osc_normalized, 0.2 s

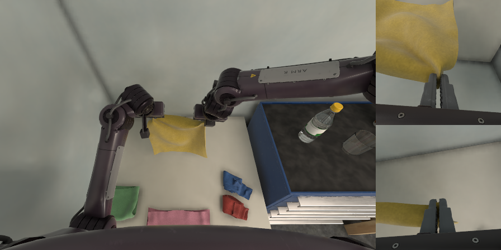R 557 -67 1086, 45 11 -89, -1 -99 -12, 3. L 557 136 1103, 44 0 -90, 1 100 0, 6. Base. Head 0 54. Camera 130 0 1642, 58 0 -82, 0 -100 0

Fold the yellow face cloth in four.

[0.000, 0.000, 0.000, 0.000, 0.000, 0.000, 1.00, 0.000, 0.000, 0.000, 0.000, 0.000, 0.000, 0.87, 0.000, 0.000, 0.000, 0.000, 0.000]
